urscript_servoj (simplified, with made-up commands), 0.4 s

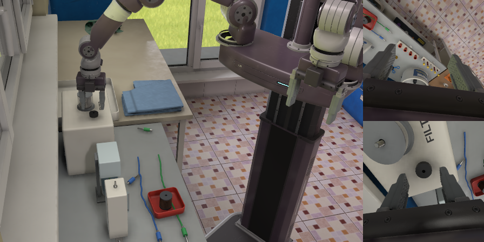R joints 38 57 32 52 0 39 -84, 451 -494 266, 0 -1 -100, -72 69 -1, 56. L joints 10 -7 22 116 0 49 -10, 339 235 546, 0 0 -100, 0 100 0, 94. Torso joints 936. Base. Camera 1147 528 1019, -63 -54 -55, -68 73 6
right: servoj([0.6622, 0.9911, 0.5531, 0.9038, -0.0029, 0.6855, -1.4670])
right: rq_move(102)
left: servoj([0.1703, -0.1224, 0.3836, 2.0264, 0.0002, 0.8544, -0.1705])
left: rq_move(0)
set_torso([0.936])
set_base([0.000, 0.000, 0.0000])

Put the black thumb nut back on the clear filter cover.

right: servoj([0.6628, 1.0024, 0.5502, 0.8971, -0.0031, 0.6861, -1.4675])
right: rq_move(124)
left: servoj([0.1701, -0.1216, 0.3835, 2.0255, 0.0002, 0.8549, -0.1704])
